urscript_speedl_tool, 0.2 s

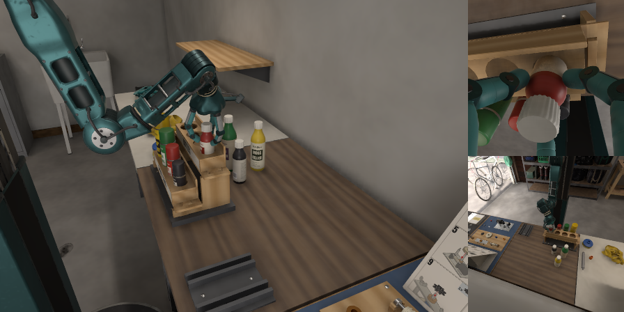R -84 390 844, -8 99 12, -28 9 -95, 38, tips 0 -27 152, 24 14 152, -23 13 152. Base. Camera 619, -1 47 88, 100 1 0

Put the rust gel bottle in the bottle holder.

speedl(in_tool([-0.005, -0.003, -0.038, 0.00, 0.00, 0.00]), a=5)
rq_move(187)
set_thumb([0.000, -0.011, -0.001])
set_index([0.006, 0.003, 0.001])
set_middle([-0.010, 0.008, 0.002])
set_base([0.000, 0.000, 0.00])
